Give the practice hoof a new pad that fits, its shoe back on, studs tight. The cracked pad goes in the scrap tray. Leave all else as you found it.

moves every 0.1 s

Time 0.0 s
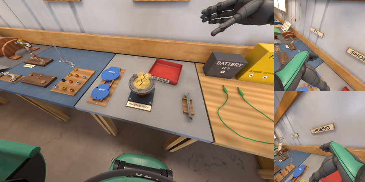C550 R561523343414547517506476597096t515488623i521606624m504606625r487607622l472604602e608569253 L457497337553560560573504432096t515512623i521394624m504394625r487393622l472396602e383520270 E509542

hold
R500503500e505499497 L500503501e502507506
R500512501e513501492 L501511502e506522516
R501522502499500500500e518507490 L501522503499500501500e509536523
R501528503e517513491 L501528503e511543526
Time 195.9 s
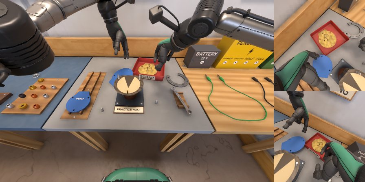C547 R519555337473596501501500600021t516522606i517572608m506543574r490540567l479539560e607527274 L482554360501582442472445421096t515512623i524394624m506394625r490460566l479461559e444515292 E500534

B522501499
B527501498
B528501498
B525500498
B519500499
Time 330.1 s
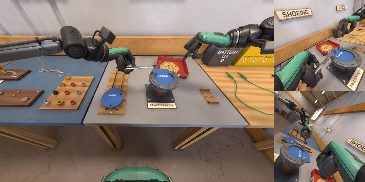C548 R551548342448584518421445527000t521544580i517547624m506544574r490540567l478539560e623531251 L496559332547588500464519409000t517459606i519450608m507455563r490457557l478458551e389523268 E500534

L503499483500480501500
L504499484500480501500
L506499484499480500500
L507499484499480500500
L507499485500480500500
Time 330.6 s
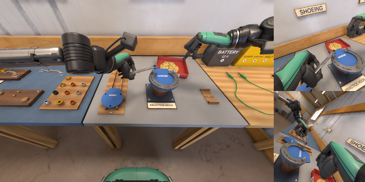C548 R551548342448584518420445527000t521544580i517547624m506544574r490540567l478539560e623531251 L499559324544588516497519402000t517459606i519450608m507455563r490457557l478458551e392520269 E500534

L509499486500481500500
L510500486500481500500
L511500486499481501500e532486522
L512499487499480501500e539485523
L513499488499480501500e542486522
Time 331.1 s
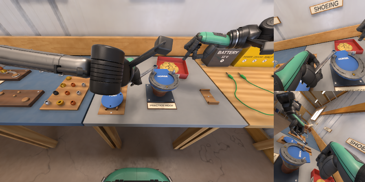C548 R551548342448584518420445526000t521544580i517547624m506544574r490540567l478539560e623531251 L504559318536588530531519407000t517459606i519450608m507455563r490457557l478458551e406514280 E500534

L513500489500481500500e544492520
L513499490500481500500e545492517
L514501490499481501500
L515499491499480501500e548491512
L516499493500480501500e548488506
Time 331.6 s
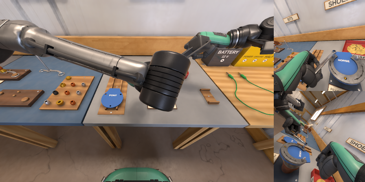C548 R551548342448584518420445527000t521544580i517547624m506544574r490540567l478539560e623531251 L510559313523589540561519423000t517459606i519450608m507455563r490457557l478458551e429510288 E500534

L516499494500481501500e547485501
L516500494500483500500e544485497
L514499495500485500500e538485494
L509499496500489500500e527489494
L504499498e512493496
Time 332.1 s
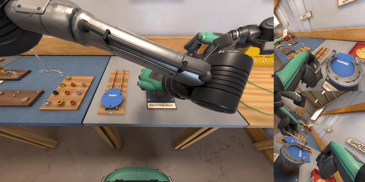C548 R551548342448584518421445527000t521544580i517547624m506544574r490540567l478539560e622531251 L516559311511589545578520441000t517459606i519450608m507455563r490457557l478458551e449503287 E500534

Le502498499
L499500500500500500500
hold
L499502501500498500500
L498506502500496499500e502498499
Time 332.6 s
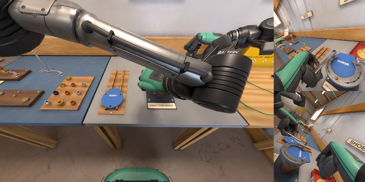C547 R551548342448584518421445527000t521544580i517547624m506544574r490540567l478539560e622531251 L516560312511589545580520443000t517459606i519450608m507455563r490457557l478458551e450503287 E500534

L498509502498496499500e504497498
L499509500496498501500e503496498
L500509500495499502500e505497498
L500509500495500502500e504497498
L499508499494501499500e498494497
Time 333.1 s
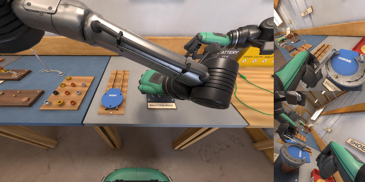C548 R551548342448584518421445527000t521544580i517547624m506544574r490540567l478539560e622531251 L516565312508592539581517444000t517459606i519450608m507455563r490457557l478458551e452501286 E500534

L498503498493501494500e486493498
L497500500494502495500
L496499503497504502500
L497499503500506509500
L497499499501506512500
